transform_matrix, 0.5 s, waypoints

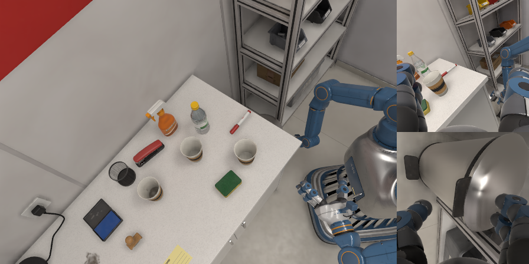R 391 -342 390, 49 -37 -79, 63 -48 61, 80, tips 0 -52 116, 15 50 118, -15 50 118. L 432 117 1129, 11 -99 -7, -94 -8 -32, 115, tips 0 72 116, 15 -71 117, -15 -71 117. Camera 685 332 2076, 12 -44 -89, -98 8 -17
right matrix: 0.607 0.628 0.488 0.391 0.795 -0.480 -0.371 -0.342 0.001 0.613 -0.790 0.390; gripper: 0.080; thumb: 0.000 -0.052 0.116; index: 0.015 0.050 0.118; middle: -0.015 0.050 0.118
left matrix: -0.310 -0.944 0.111 0.432 -0.101 -0.083 -0.991 0.117 0.945 -0.319 -0.070 1.129; gripper: 0.115; thumb: 0.000 0.072 0.116; index: 0.015 -0.071 0.117; middle: -0.015 -0.071 0.117

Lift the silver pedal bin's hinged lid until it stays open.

right matrix: 0.608 0.627 0.487 0.425 0.794 -0.482 -0.370 -0.368 0.003 0.611 -0.791 0.369; index: 0.015 0.051 0.118; middle: -0.015 0.051 0.118
left matrix: -0.311 -0.944 0.111 0.431 -0.101 -0.083 -0.991 0.116 0.945 -0.319 -0.070 1.129
